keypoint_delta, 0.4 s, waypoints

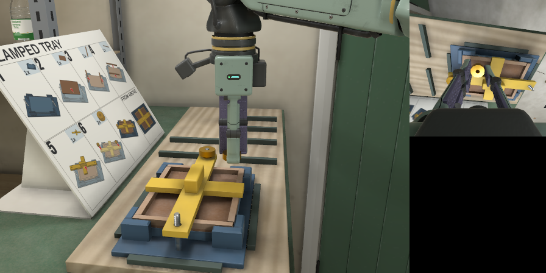R 41 219 567, 0 100 1, -6 1 -100, 27. Base. Camera 326, -1 33 94, 100 2 0

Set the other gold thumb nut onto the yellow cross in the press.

R476491456483499466515499529 B500500500
